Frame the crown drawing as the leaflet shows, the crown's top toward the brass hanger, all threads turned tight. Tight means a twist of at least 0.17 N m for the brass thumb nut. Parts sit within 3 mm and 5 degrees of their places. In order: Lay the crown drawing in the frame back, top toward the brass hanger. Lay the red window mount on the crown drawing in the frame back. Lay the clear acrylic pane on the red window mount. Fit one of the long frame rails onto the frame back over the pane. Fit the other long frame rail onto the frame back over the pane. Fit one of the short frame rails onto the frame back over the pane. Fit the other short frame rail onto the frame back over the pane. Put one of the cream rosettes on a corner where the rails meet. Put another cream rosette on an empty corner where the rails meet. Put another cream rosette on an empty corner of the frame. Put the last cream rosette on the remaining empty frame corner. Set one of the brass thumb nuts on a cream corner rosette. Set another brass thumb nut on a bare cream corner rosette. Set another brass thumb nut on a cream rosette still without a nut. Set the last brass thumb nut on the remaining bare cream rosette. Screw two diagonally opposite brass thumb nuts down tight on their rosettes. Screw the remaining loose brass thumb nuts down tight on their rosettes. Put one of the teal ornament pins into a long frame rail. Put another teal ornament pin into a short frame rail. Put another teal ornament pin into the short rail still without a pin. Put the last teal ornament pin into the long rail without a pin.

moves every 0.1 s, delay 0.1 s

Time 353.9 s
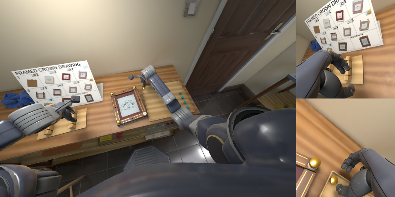C558 R492649380500600500476500597036t515521624i523572626m506572626r490540566l478539559e547620296 L408617295500600500570500428035t515478624i524429625m507428625r490460566l479461560e377550217 E487557

R501500499
hold
R501501499t500505500i500493500m500494500
R501505499
R501508499t500505500i500493500m500494500
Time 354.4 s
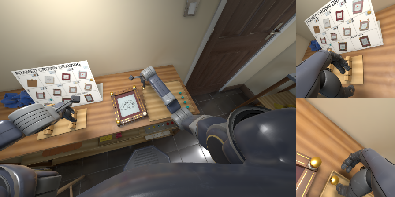C558 R492650380500600500476500597032t515523624i523569626m506570626r490540566l478539559e547620296 L408617295500600500570500428035t515478624i524429625m507428625r490460566l479461560e377550217 E487557

R501507500t500505500i500493500m500494500
R501504500t500504500i500493500m500494500
R501502499t500504500i500493500m500494500
R501502499t500504500i500494499m500494499
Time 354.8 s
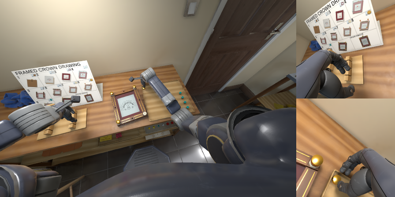C558 R492653380500600500476500597018t515528624i524561626m506562626r490540566l478540559e547621295 L408617295500600500570500428035t515478624i524429625m507428625r490460566l479461560e377550217 E487557

R501506499t500505500m500494500
R501510499t500505500
R502511498t500505500i500499500
R503508497t500505500
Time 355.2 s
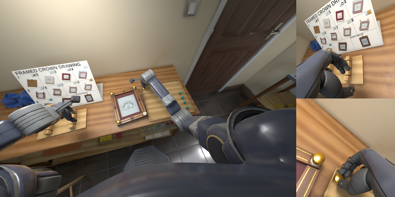C558 R492657380500600500476500597007t515534625i524556625m506556626r490540566l478539559e547621295 L408617295500600500570500428035t515478624i524429625m507428625r490460566l479461560e377550217 E487557

R505504494t500504499i500498500m500498499r500501499
R505500492t500504499r500501498l501500498
R506500490t500501500i501500500m500500499r500501500l501500500
R506498491t500494500i500506500m500507500r500500501
